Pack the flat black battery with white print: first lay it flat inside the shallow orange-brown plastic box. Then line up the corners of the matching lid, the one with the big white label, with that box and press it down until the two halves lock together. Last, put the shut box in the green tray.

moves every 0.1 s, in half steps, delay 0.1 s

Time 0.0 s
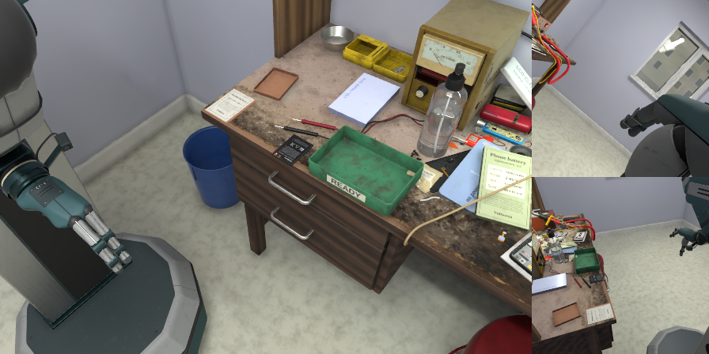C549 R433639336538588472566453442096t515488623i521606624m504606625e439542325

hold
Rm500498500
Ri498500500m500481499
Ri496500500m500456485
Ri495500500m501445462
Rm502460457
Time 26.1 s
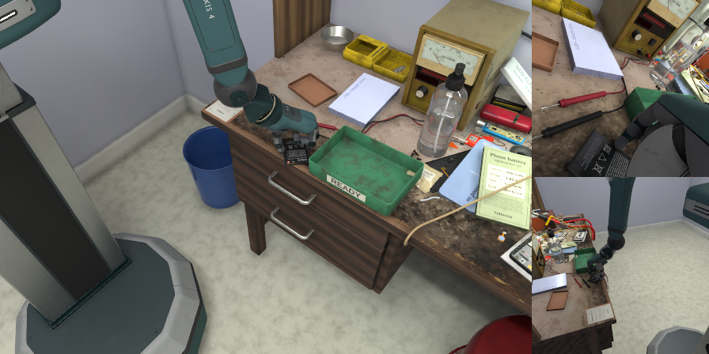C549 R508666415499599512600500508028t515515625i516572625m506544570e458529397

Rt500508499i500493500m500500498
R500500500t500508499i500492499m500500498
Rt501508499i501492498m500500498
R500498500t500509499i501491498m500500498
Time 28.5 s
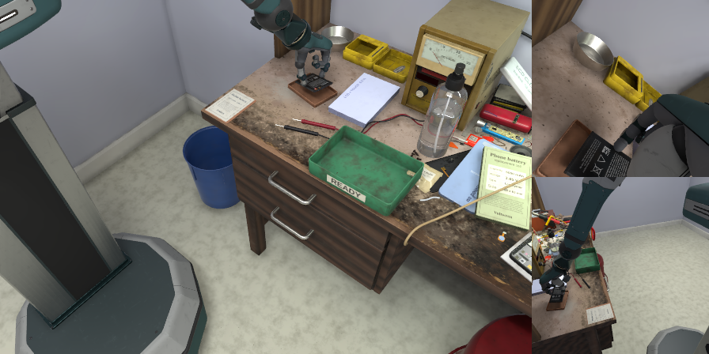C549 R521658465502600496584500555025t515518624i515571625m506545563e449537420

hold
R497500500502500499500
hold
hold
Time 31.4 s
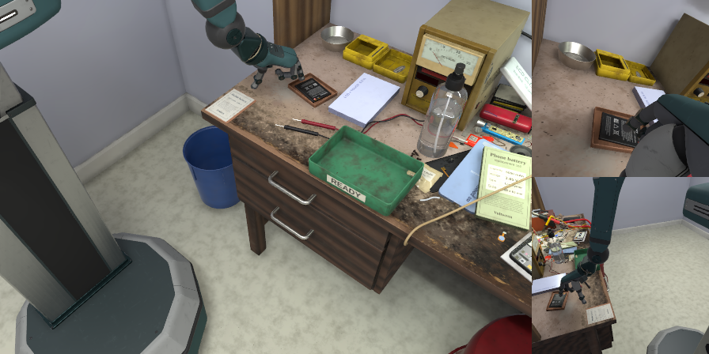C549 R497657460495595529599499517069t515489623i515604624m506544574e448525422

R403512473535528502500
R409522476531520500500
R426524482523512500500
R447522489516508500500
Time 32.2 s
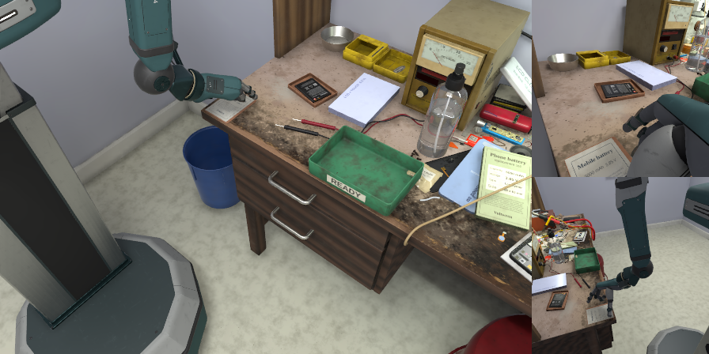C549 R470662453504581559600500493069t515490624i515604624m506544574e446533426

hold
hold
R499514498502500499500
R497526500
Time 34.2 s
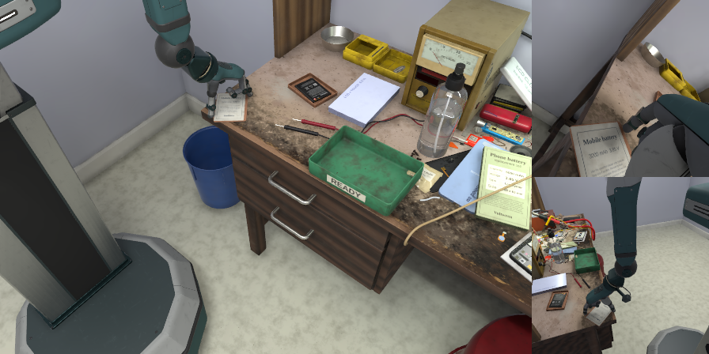C549 R470667454503600497576500565069t514489623i515603624m506544574e443527429

R494502505480458478500i500494502
R493502503480458475500t500501500i501493502
R491504502483458473500i501493502
R490506500485460471500t501500500i501493502
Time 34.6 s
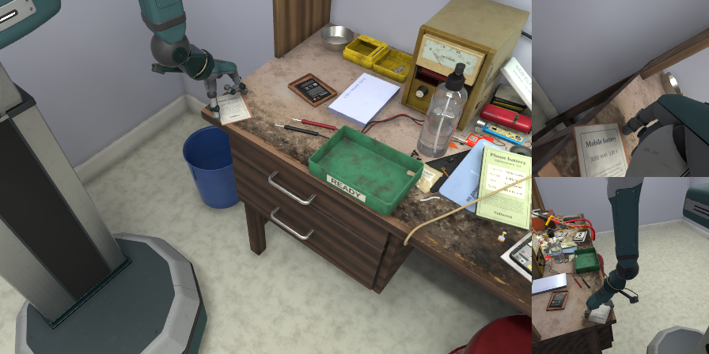C549 R470667455523596487553499585066t514490623i515599625m506544574e441527431

R492506499485462469500t501500500i502494501
R492506499486464467500t501500500i502494501
R493506498489470470500t501500500i503495501
R492506496491476474500t501501500i503496501
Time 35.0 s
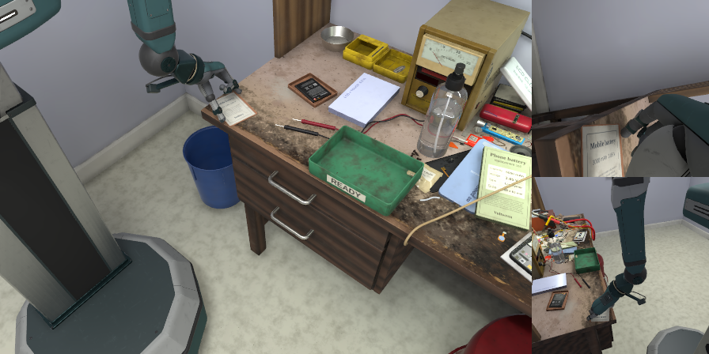C549 R470667455548587487528499596066t515489623i514595626m506544574e440531433

R495506497494482479500t501501500i503495502
R495506497496488485500
R499500498499498498500t501502500i503496501
R502494499500508510500t501504500
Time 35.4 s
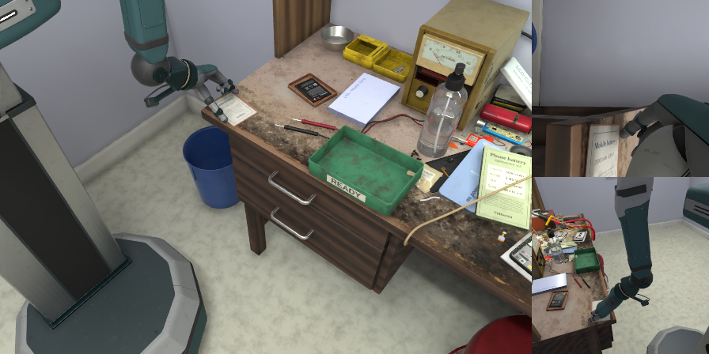C549 R469667455560579490518499598065t516489623i515594627m506544574e439535434

R503486500504516520500t501504501i503498500
R504482499506520526500t499500501i501500500
R506486501508526529500t499497501i499509499
R506492501510532531500i498512497
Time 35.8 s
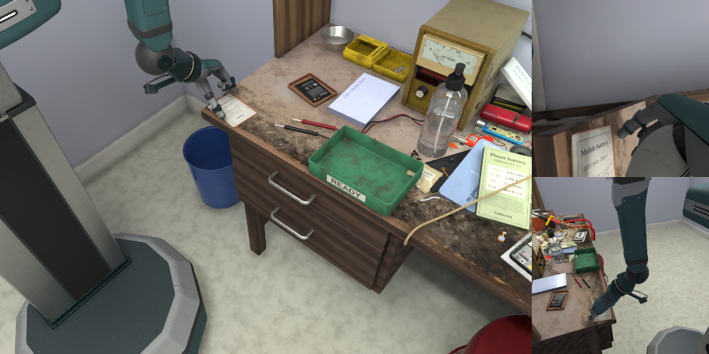C549 R469665455547587486529499596062t516491624i518592627m506544574e440530433

R507494499512534531500i498510498
R507496499514536530500t500507501i499497500
R507498499516538526500
R506498498517538525500t499507501i499494501
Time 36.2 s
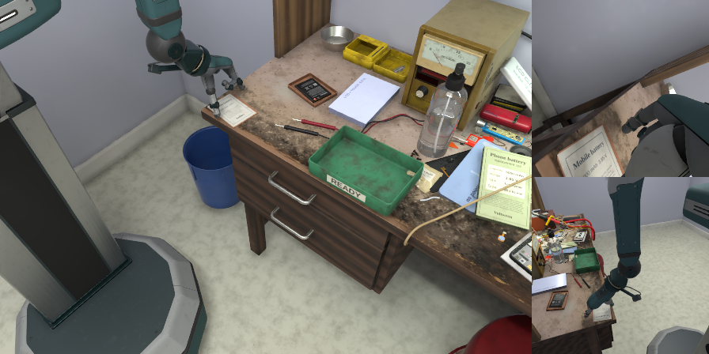C549 R470664455523596486552500585063t516493624i516599625m506544574e441525431

R503498497518538522500t500503501i500496501
R503498497516536520500t500508501i500491501m500500498
R503500497515532516500t500501500i500499500m500499500
R503500497514528511500t500507501i500495501m500500499
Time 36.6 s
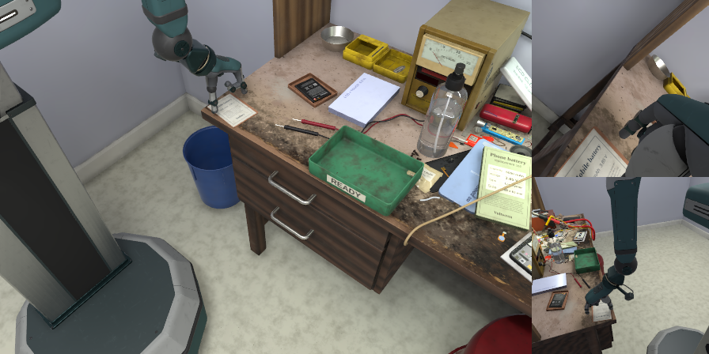C549 R470664455505600495573500568052t515501626i515591627m506544573e442524430

R502500496512522508500t500495499i500505499m500500501
R500500497508514507500t500502500i500498500m500501500
R500500497t500507500i500492500m500500497
R502500499501502502500t500512501i500488501
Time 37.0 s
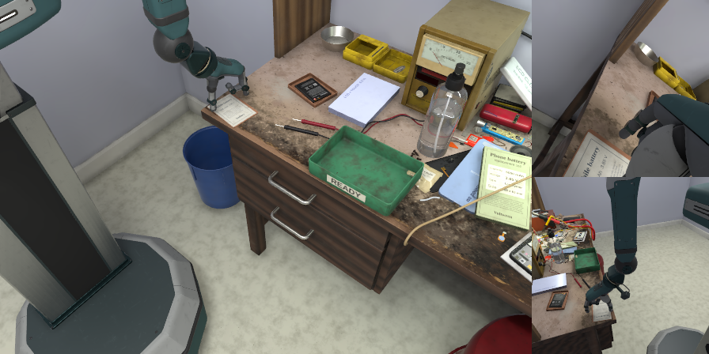C549 R470664454498600502582500557051t515501625i515591626m506544573e443524429

Rt500495499i500507499m500500502
hold
Rm500500503
R499500496500500500500i500503499
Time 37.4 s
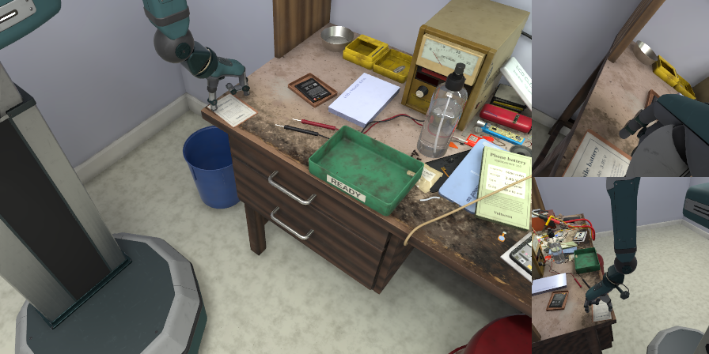C549 R470664454498600502582500557054t515500625i515594626m506544574e443524429

R501500492
R502502490500502500500
R502502490
R501502489500502500500
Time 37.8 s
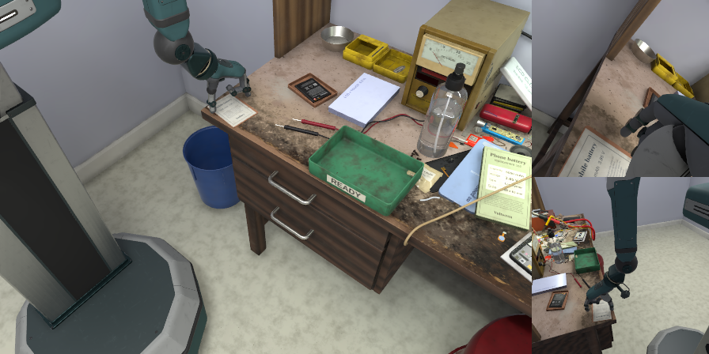C549 R470665453498600502583500556056t515498625i515595625m506544574e443524428

R501502489500502500500
hold
hold
hold
R502502499
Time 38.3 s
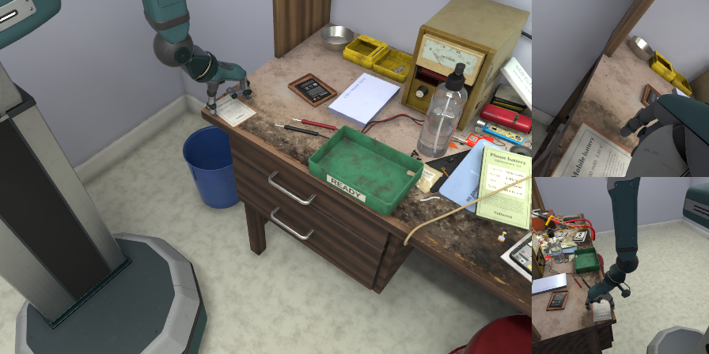C549 R471665451498600502584500555056t515498625i515595625m506544574e444524427

R504506499
R502508499
R500508500
R500508500
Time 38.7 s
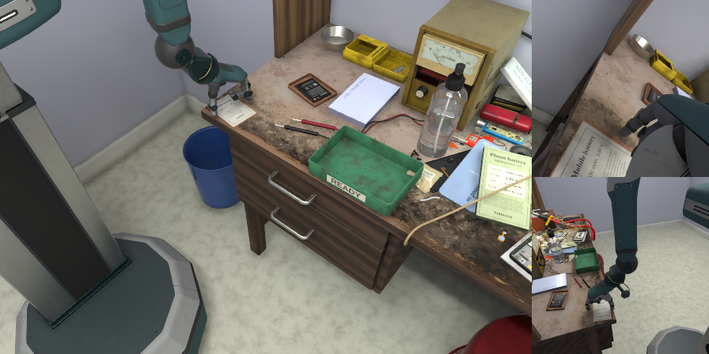C549 R471666451498600502584500555056t515498625i515595625m506544574e444525427

R500506500
R500504500
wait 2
Rt500504500i500494500
hold
Rt500502500i500494500
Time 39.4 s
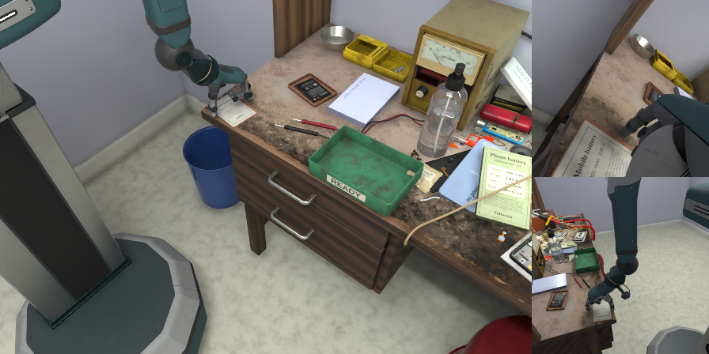C549 R471667451499600503584500555056t515498624i515594625m506544574e444527427

Rt500500501i500493500
Ri500492500
Ri500492501
Rt500498500i500492501
Rt500497499
hold
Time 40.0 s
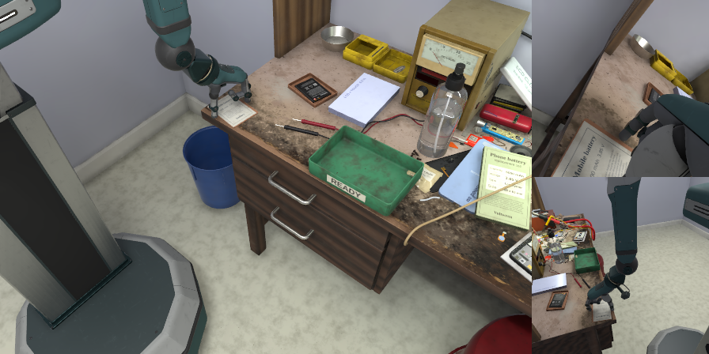C549 R471667452499600503584499555054t515497625i515587625m506544574e444527427

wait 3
Ri501500500
Rt500506501i501495500m500500499
Rt500512502i501490500m500500497
Rt500515502i501485500
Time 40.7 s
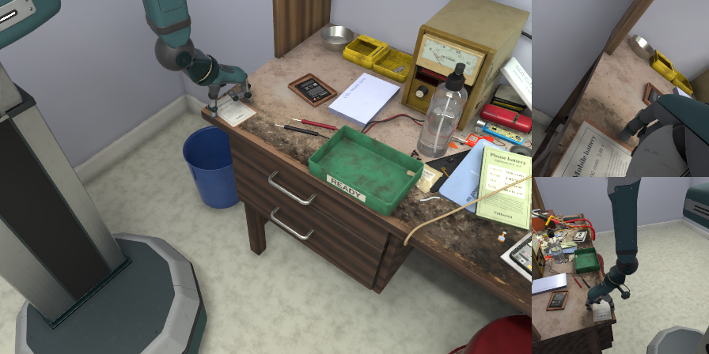C549 R471667451499600503584499555053t515498625i515587625m506544574e444527427

Rt500513501m500500497
Rt500506500i500494500m500500497
Rt500506500i500494500m500500497
Rt501505500i501494499m500500497
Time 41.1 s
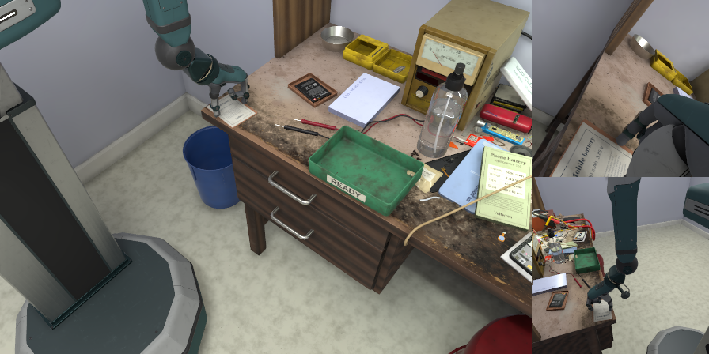C549 R471667451499600502584500555042t515505625i515580626m506544570e444526427

Rt501506500i501493499m500500497
hold
Rt501508500i501491499m500500497
R499504498
hold
R499502498t500508500m500501498
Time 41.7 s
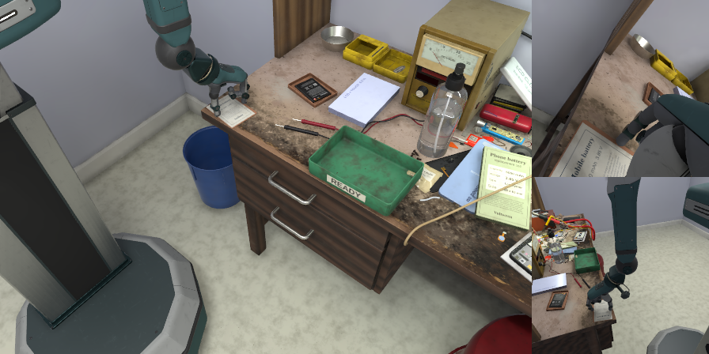C549 R471667451499600502584500555041t515506625i515579625m506544565e444526427

hold
R499500498
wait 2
R500498500
hold
R500496500
R500494500
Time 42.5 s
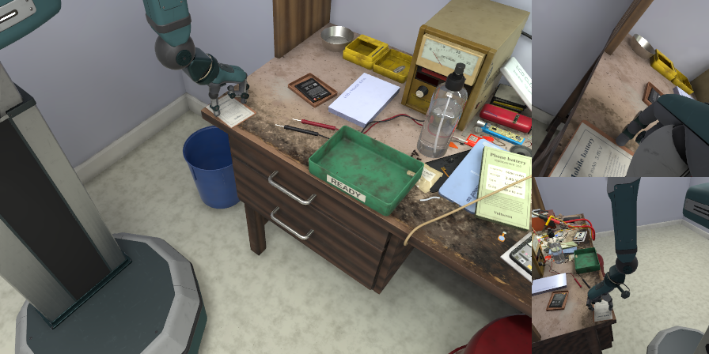C549 R471666451498600502584500555041t515506625i516579625m506545563e444526427

R500494500
R499492498
R500488497
R503474500
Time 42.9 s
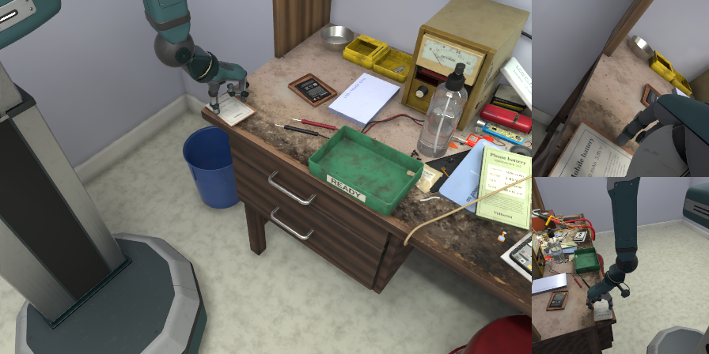C549 R471665451498600502584500555041t515506625i516579625m506545563e444525427

R510464502
R526466507499500498500
R546476512
R566488521496498498500
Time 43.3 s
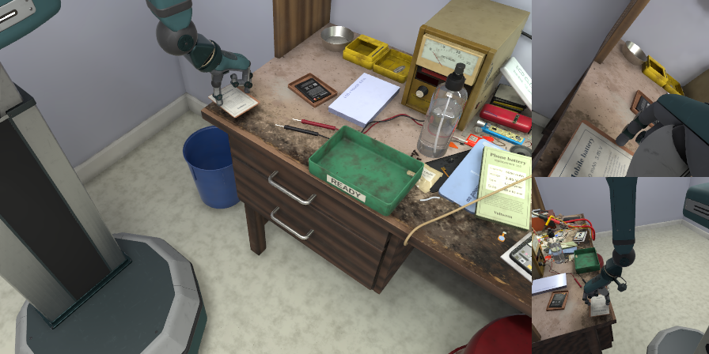C549 R475658452499600502584500555041t515506625i516579625m506545563e444519426

R583496526495496497500
R588498526495496497500
R590498525495496497500
R591498527496496495500
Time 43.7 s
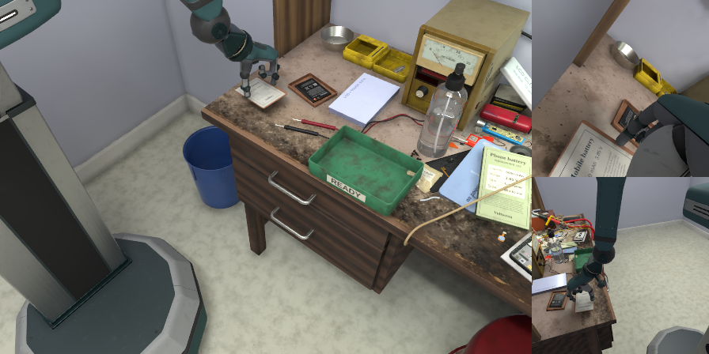C549 R492657457501600498582501557041t515506625i516579625m506545563e446521424

R590500525496496495500
R589500523495496494500
R586498523495494494500
R570498520496496495500
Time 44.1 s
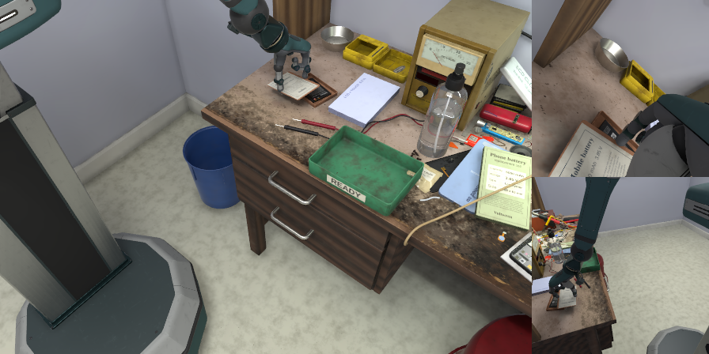C549 R511658463504600494581500559041t515506625i516579625m506545563e448529422

R551498515497498497500
R526500507499498498500
R510500502
R502500499
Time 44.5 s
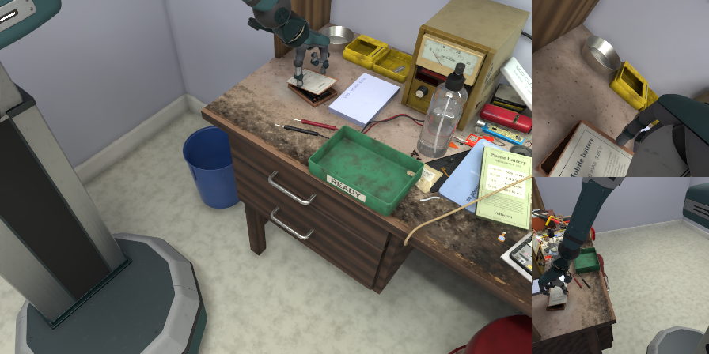C549 R520657465505600492579501561041t515506625i516579625m506545563e449536421

hold
R500500500502502499500
R501502502505508503500
R505506503508514507500
R507508505511518507500
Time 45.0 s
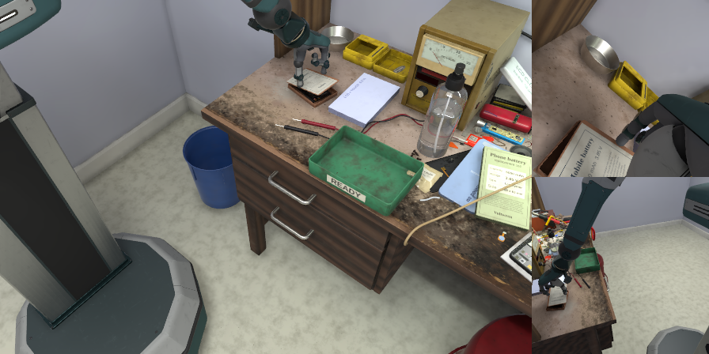C549 R520658466505600494581500559041t515506625i516579625m506545563e449537421

R505510503511518507500
R503510503508512504500
R501508502504506502500
R500510500
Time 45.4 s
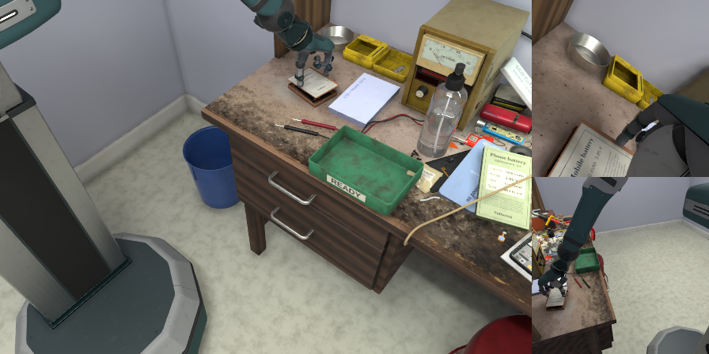C549 R521660467500600500587500550041t515506625i516579625m506545563e449540420

R499510498
R499510498
R500508500
R500510500
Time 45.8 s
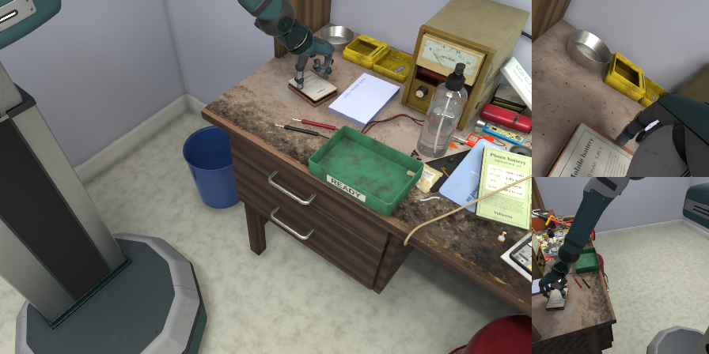C549 R521662467499600501587500549041t515506625i516579625m506545563e448542420

R500512500
R500510500
R500508500t500511499i500489499
R500510500
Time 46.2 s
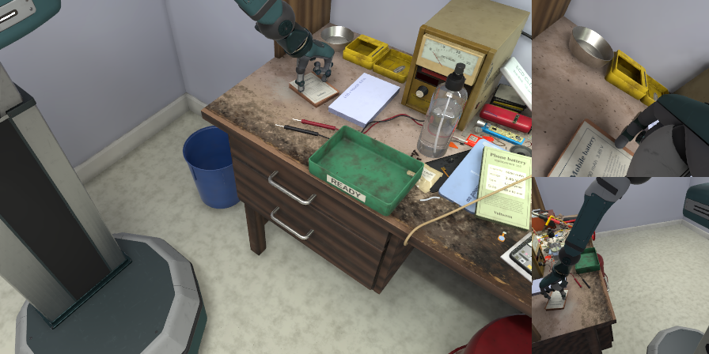C549 R522663467499600501587500549037t515508625i516574625m506545563e448545420

R499514498
R499518498
R497520500
hold
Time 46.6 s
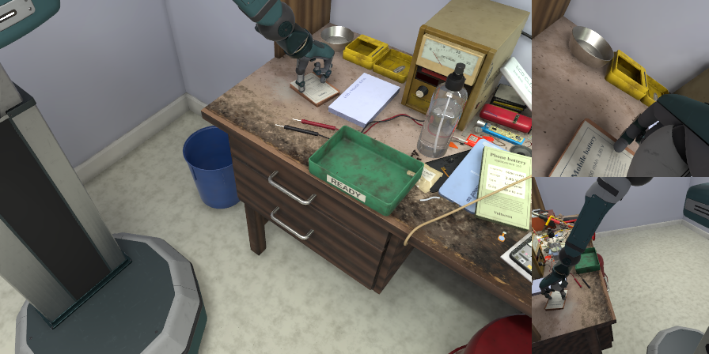C549 R522664467500600501587499549034t514508625i515569624m506545563e448546420

R496518498
R496514498
R497508497
R497504497
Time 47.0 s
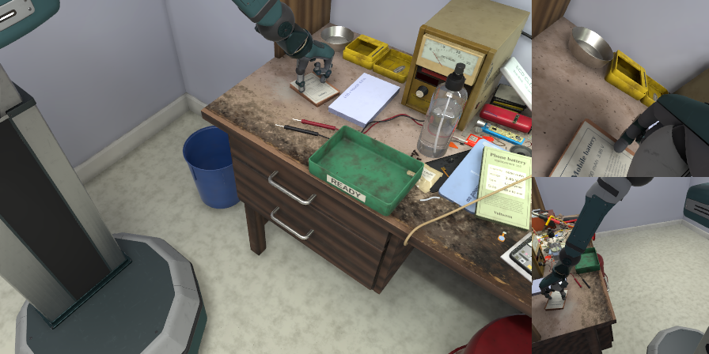C549 R522664467500600501587499549034t514508624i515569624m506545563e448546420

R497500497
R499498498
R500494500
R500490500t501512498i501490498
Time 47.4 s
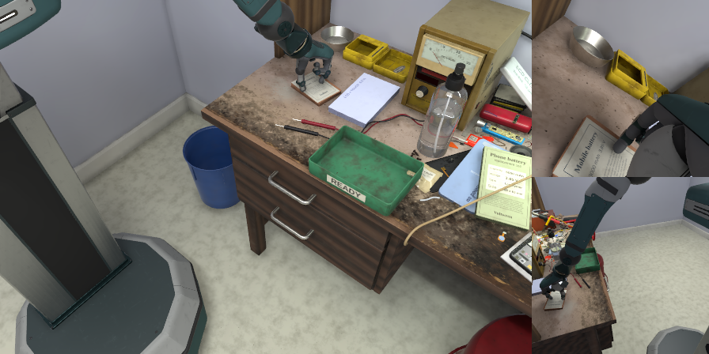C549 R521664467500600501587500549025t515515624i516566624m506545563e448545420

R500484500t501511498i501490498
R499482498t500510499i501491499
R499488498t499500502i499504503m500499511
R500494500t499499502i499505503
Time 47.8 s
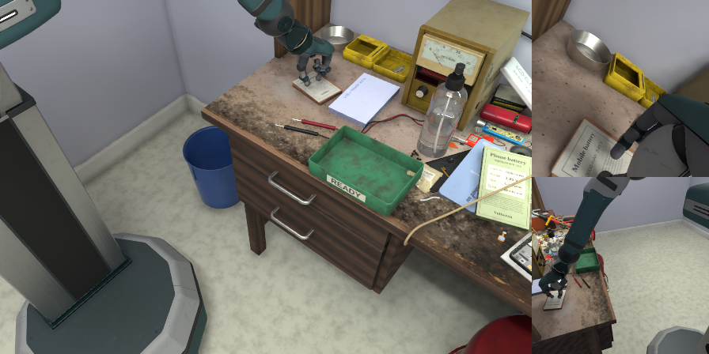C549 R521661467499600501587500549009t516527623i517557622m506545563e448542420

Rt499501501i499501502
Rt500506500i500496500
Rt500507500i500495500m500500501
Rt500506500i501495500
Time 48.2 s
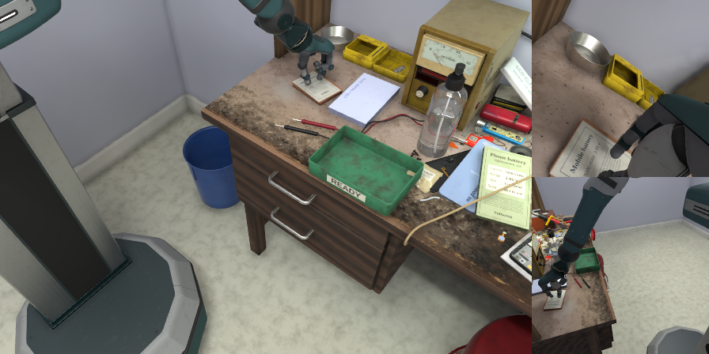C549 R521660467499600501587500549008t515528624i516559626m506544574e448541420

Rt500505500i501495500
Rt500505500i501494500
Rt500499500i500499500
R501502502499496498500t500486500i499519500
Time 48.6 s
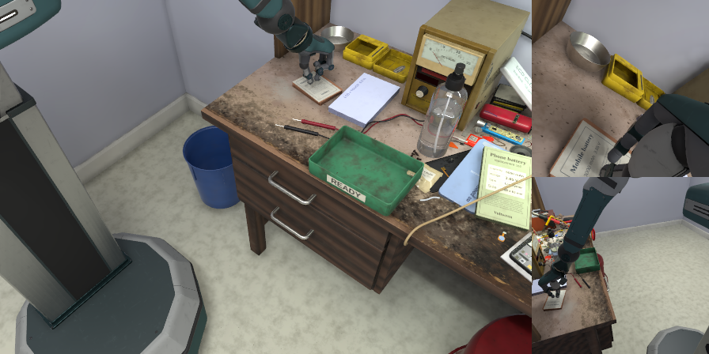C549 R521660467499600501587500549000t515535625i517554626m506544574e448541420

R504502505496494498500t500473500i499530500
R505502506495492497500t500468500i499537500
R506502508495492497500t500493500i499512500
R504502505497494497500t500503499i500498499
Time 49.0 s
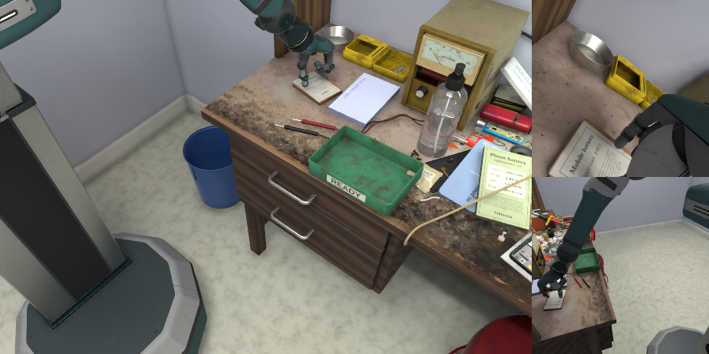C549 R522661468501600499585500552036t515512625i516581627m506544574e448542420

Rt500495499i500504499
Rt500484499i500515499
hold
hold
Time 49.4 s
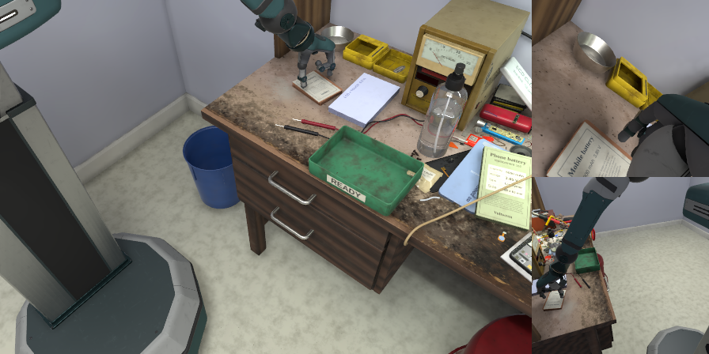C549 R523661468502600497584500554047t515505625i515590626m506544574e448543421

Rt500497500
hold
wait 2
R499506498
R499514498
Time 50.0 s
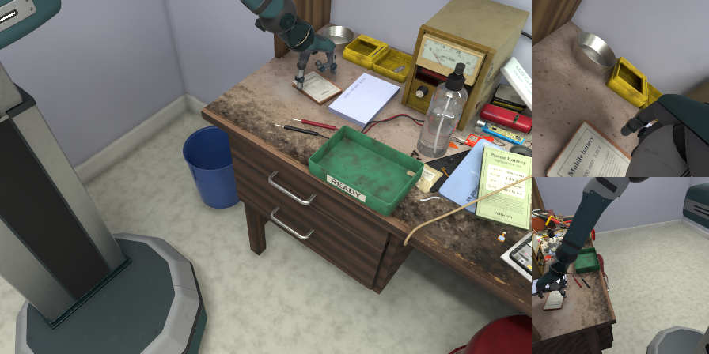C549 R523661468502600497584500554060t515496624i515597625m506544574e448543421

R500516500
R501514502
R500514500
R499514498
